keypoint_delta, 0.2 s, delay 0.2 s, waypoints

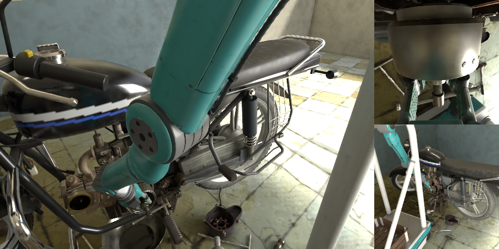R -199 660 585, 24 89 39, 80 -41 44, 29. Camera 1039, -3 49 87, 100 5 0

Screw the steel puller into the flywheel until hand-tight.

R541491523443503465402542443
